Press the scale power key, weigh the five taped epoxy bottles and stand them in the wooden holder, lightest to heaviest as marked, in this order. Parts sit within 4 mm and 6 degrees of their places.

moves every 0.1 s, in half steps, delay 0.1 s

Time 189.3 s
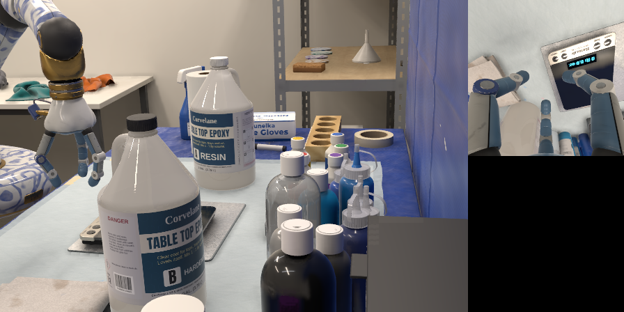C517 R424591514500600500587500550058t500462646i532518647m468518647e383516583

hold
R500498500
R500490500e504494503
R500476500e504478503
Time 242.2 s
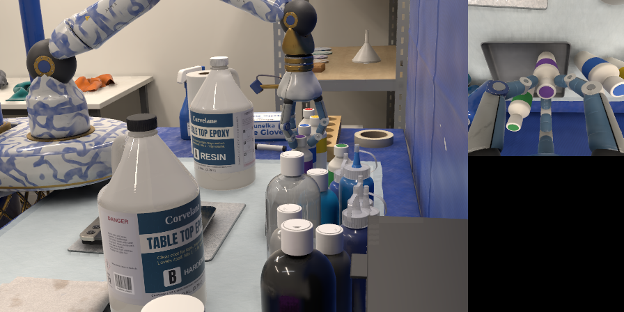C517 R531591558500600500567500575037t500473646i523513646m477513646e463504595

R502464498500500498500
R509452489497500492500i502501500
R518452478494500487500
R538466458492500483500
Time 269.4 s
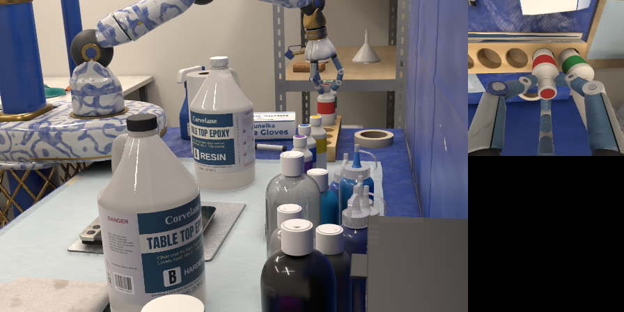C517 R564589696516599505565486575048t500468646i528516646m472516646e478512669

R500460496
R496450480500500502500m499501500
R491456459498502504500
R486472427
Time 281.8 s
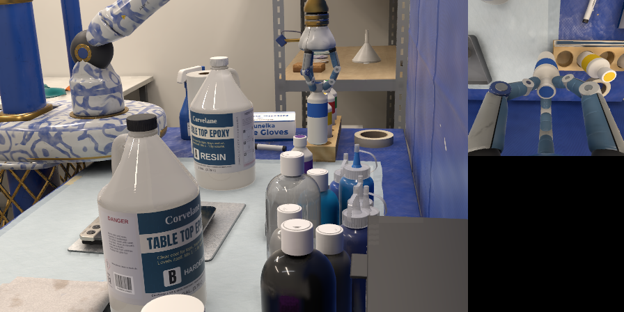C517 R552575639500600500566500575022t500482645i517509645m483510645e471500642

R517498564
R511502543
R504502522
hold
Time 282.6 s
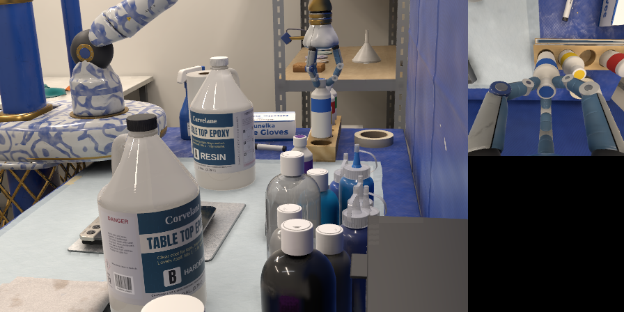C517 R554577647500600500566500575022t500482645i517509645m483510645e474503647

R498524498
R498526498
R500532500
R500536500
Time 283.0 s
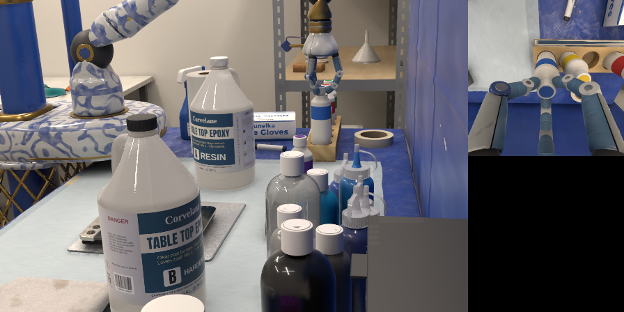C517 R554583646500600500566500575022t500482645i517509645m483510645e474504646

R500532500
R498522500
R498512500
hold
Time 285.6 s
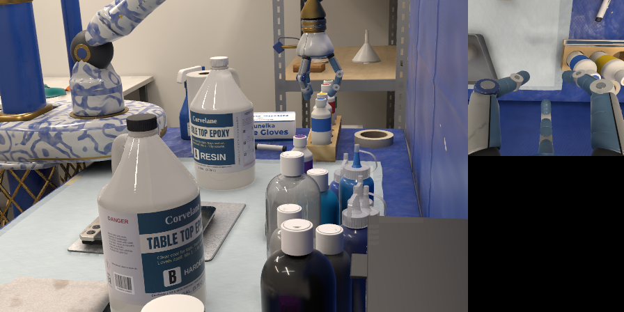C517 R547578619503600498566500575057t500463647i532518647m469518646e467498633

R474502392
R474502392498500498500
R474502392498502498500
R474500392498502498500
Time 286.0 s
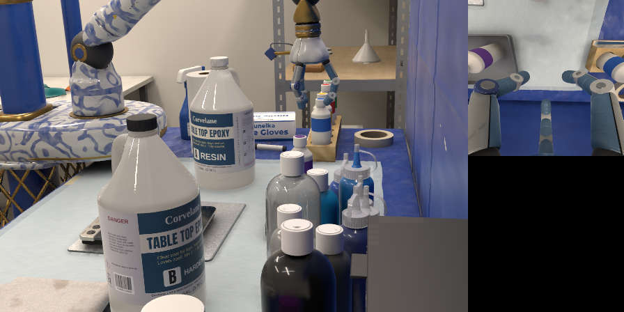C517 R541579596504600497566500575057t500463647i532518647m469518646e464499623

R472502392498500498500
R474502392498500496500
R474502394
R477504404
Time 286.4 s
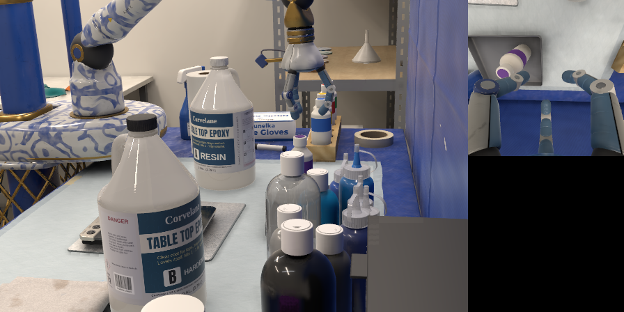C517 R535579573506600496567499575057t500463647i532518647m469518646e461504613

R482508426
R488510451
R493506477
R499502492
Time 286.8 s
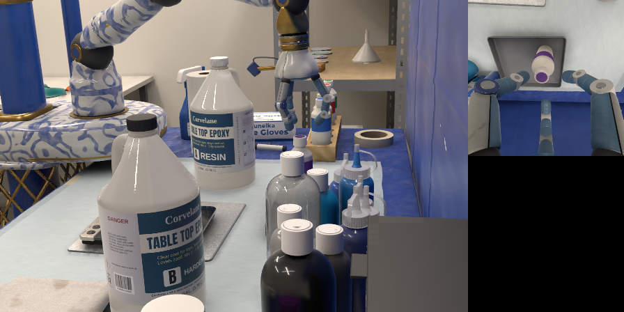C517 R532581559506600496567499575057t500463647i532518647m469518646e461510607

hold
hold
R500524500t500503500i497499500m502499501
R500544500t500508500i492496500m506496501
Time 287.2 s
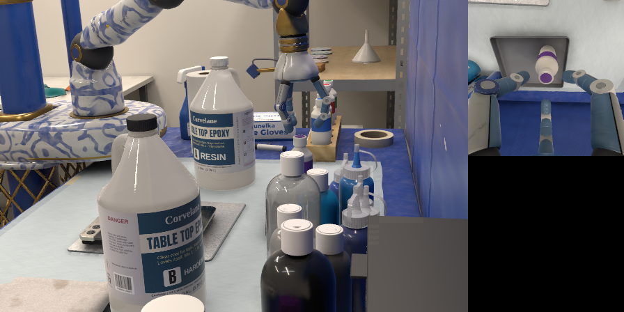C517 R532583558506600496567499575056t500464647i531518647m469518646e462511607

R500546498t500512500i489494500m510494500
R500532500t500512500i489494500m511494500
R500516500t500512500i489494500m511494500
hold
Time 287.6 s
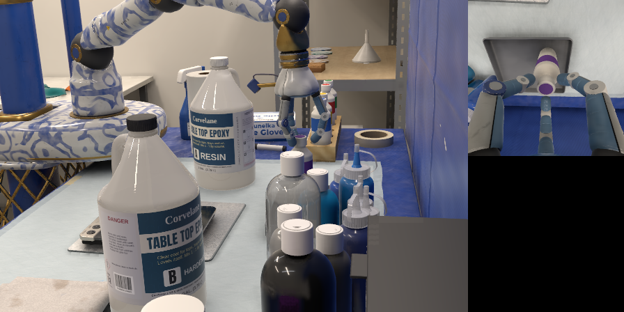C517 R532590558506600496567499574033t500476647i521512647m478512647e462513606

Rt500507497i491494496m509495496
Rt500513492i482489488m517490489
Rt500521487i473484480m526485481
Rt500519490i476486484m522488485
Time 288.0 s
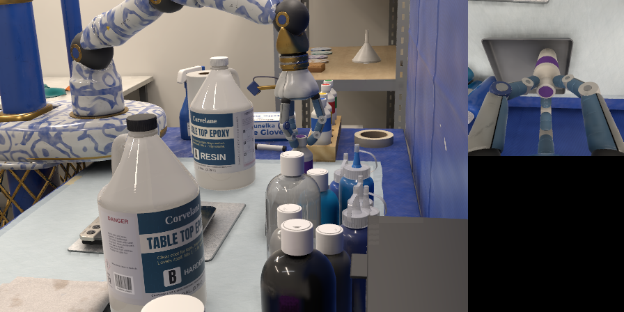C517 R532590558506600496567499574023t500480646i517510646m483509646e462513606

Rt500516492i479487487m520489488
R500496500
R500480500
R498458504
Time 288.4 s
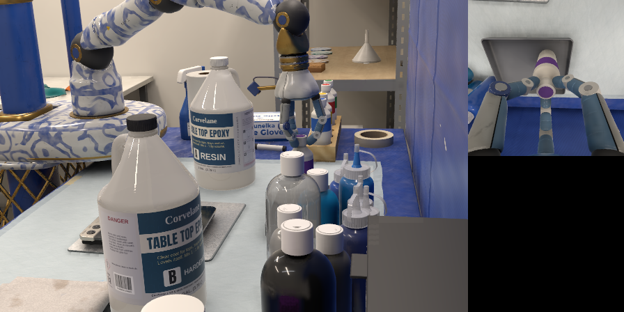C517 R532590558506600496567499574022t500481645i517510646m484509645e462512606

R500436518
R502422534t500518491i477486485m521489487
R503428562500500502500t500520490i474485483m524487485
R503442584t500522488i472483480m527485482
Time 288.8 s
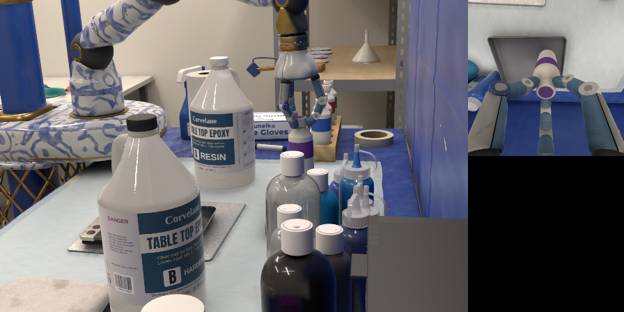C517 R532575565506600495567499574022t500481645i517510646m484509645e460504611

R503450598t500523487i470482478m528485480
R503454600
R505462602i471482478
R506472604
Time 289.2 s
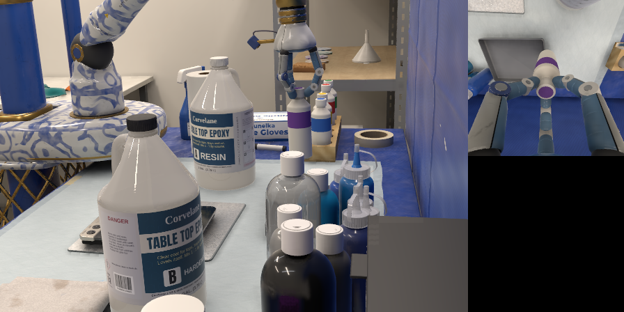C517 R534566586506600495567500574022t500481645i517510646m484509645e457492623

R504482606
R504492608
R506498608
R506498608502498502500
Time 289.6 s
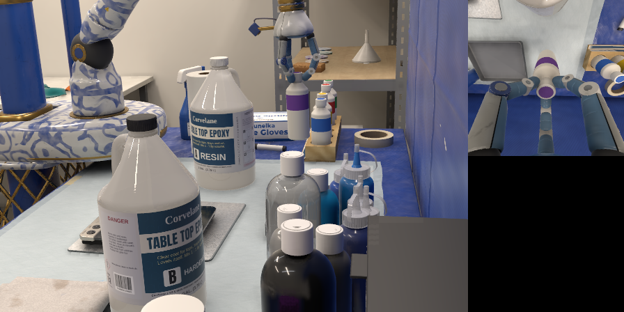C517 R535564606505600495567500574022t500481645i517510646m484509645e454485633

R506498608
R504500608
R504504606
R506508608
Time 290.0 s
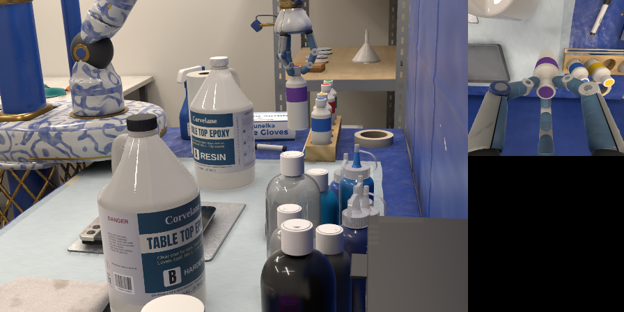C517 R536564629505600496566500575022t500481645i517510646m484509645e454483642

R506512608
R506516606
R506516606
R506516606
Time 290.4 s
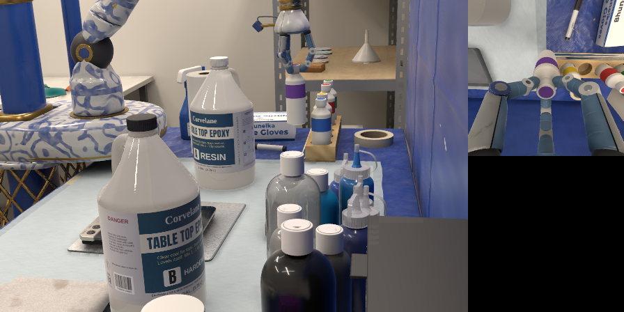C517 R538567652505600496566500575022t500481645i517510646m484509645e457484650

R506516606
R509516602
R529518583m527485481
R553518560
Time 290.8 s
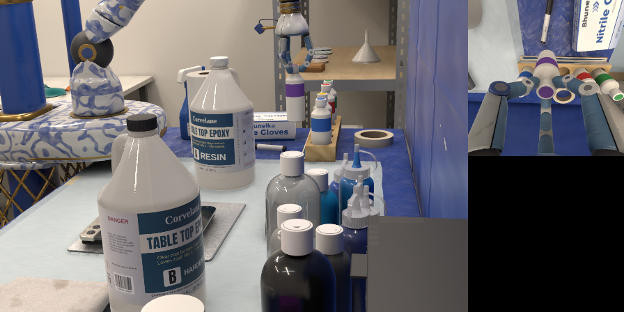C517 R541571676504600496566500575022t500481645i517510646m484509645e462489659

R576518532
R584516515
R571516504
R551514502
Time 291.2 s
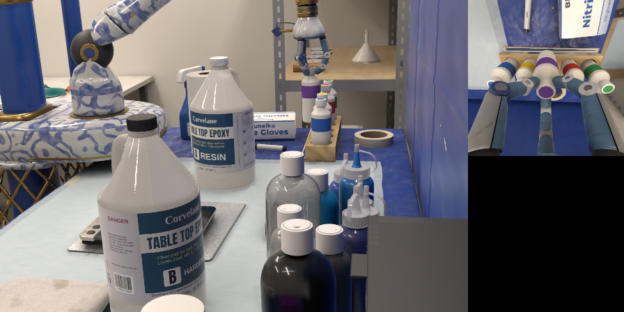C517 R557575680503600496566501575022t500481645i517510646m484509645e476506664

R526506499
hold
hold
Ri471481477
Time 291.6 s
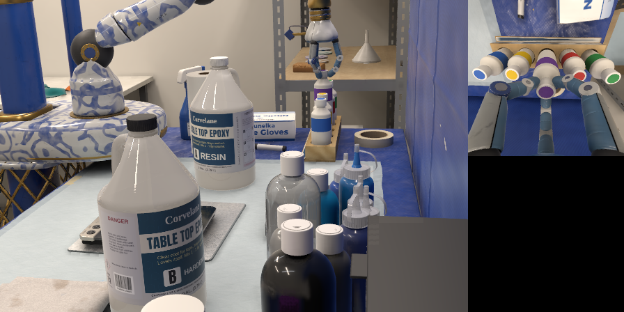C517 R561576680504600496566500575022t500481645i517510646m484509645e478511665

R500500500
R502510498
R502520498502498500500
R502524498
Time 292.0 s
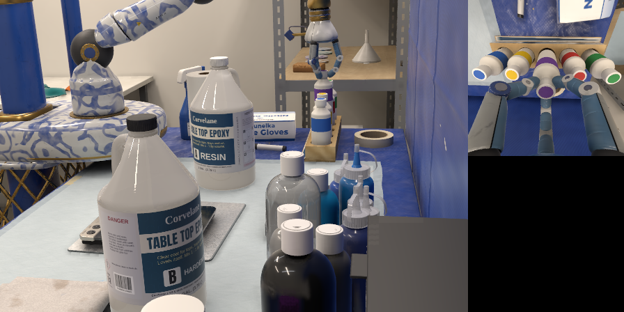C517 R561579680504600497566499575022t500481645i517509646m484509645e479512664

R500526498
R500532500
R500538500
R500534500
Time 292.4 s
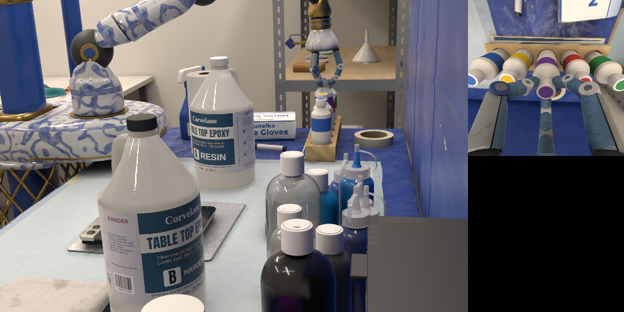C517 R561585680504600497566499575022t500481645i517509646m484509645e479513664

R500526500
R500514500500500500500
hold
hold
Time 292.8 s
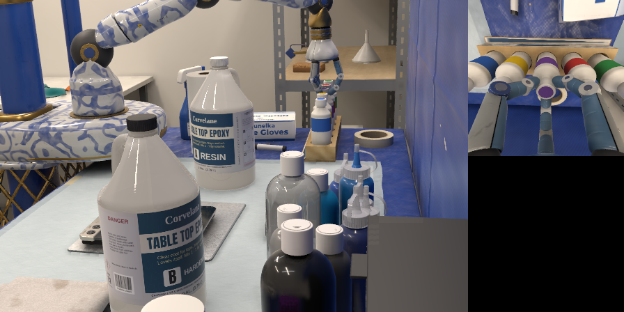C517 R561590680504600497566499575022t500481645i517509646m484509645e480514664

Rt500518491i477485485m521488488
R500496500t500506498i491495496m507496497
Rt500499500i501500500m499500500
Rt500499500i501500500m499501500
Rt500499499i501501499m499501499
Rt500498499i501501499m499501499
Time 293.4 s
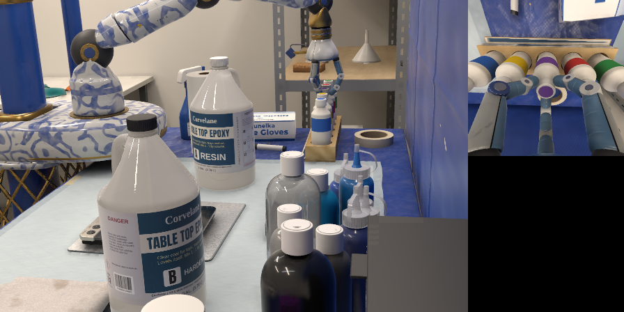C517 R561589680504600497566499575027t500478645i519511646m482511646e480514664

Rt500494500i505503500m495503500
R498496500t500487501i511506501m488507501
R498484500t500487501i512507501m488507501
R498466500
R496444500
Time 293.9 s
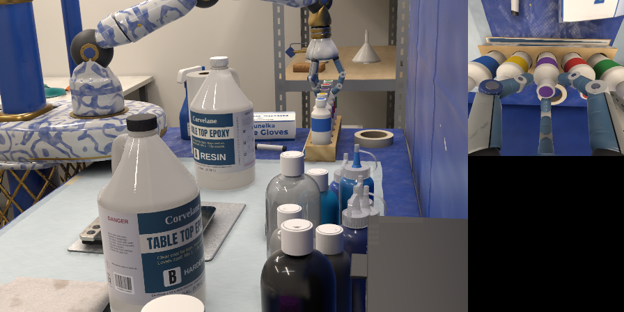C517 R561586680504600497566499575054t500464646i530517647m470517646e479513664

R488430501
R466432506
R443444510
R429456512
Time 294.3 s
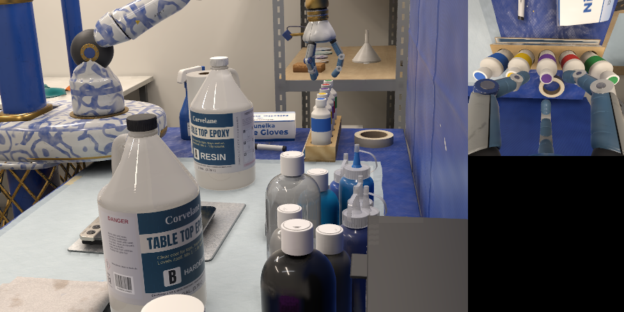C517 R556574681505600497566499576057t500463646i532518647m468518646e473501663

R429466512
R443478508
R460486506
R480492504
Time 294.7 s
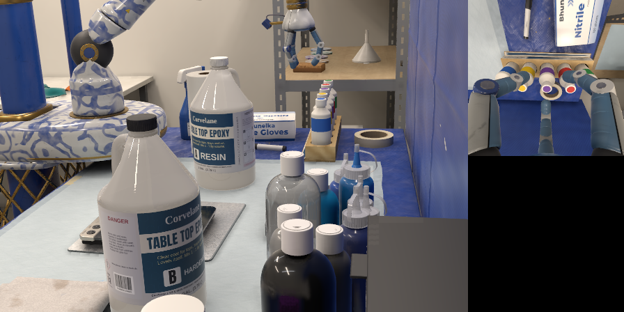C517 R543567683505600497566499575057t500463646i532518647m468518646e463489662

hold
hold
hold
hold
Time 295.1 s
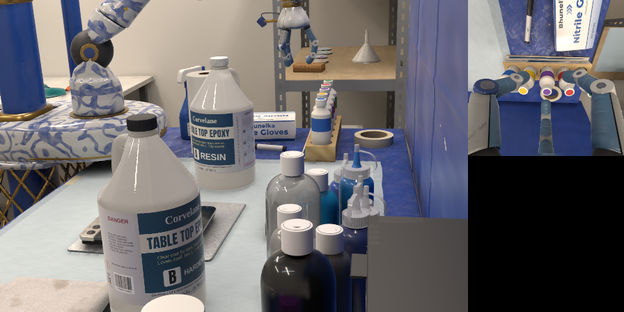C517 R542567684504600497566499576057t500463646i532518647m468518646e462489662

R498500500
hold
hold
hold
hold
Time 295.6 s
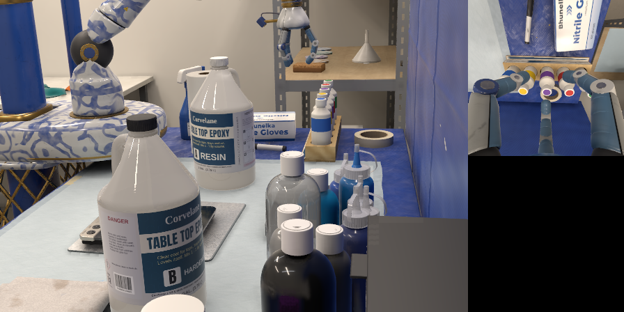C517 R541567684504600497566499576057t500463646i532518647m468518646e462489662

hold
hold
hold
hold
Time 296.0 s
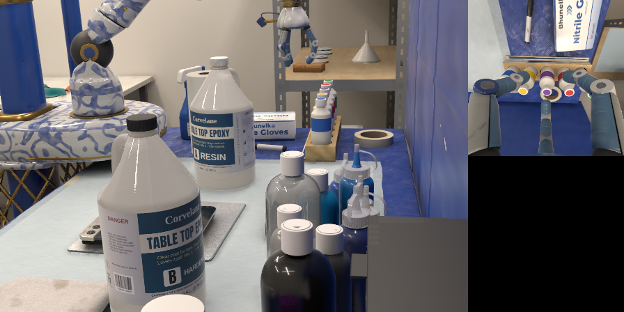C517 R541567684504600497566499576057t500463646i532518647m468518646e462489662

hold
hold
hold
hold
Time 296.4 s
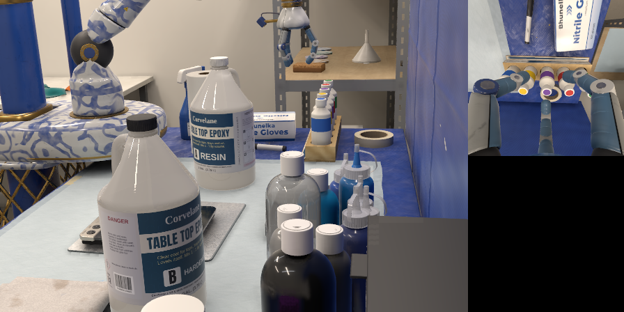C517 R541567684504600497566499576057t500463646i532518647m468518646e462489662

done
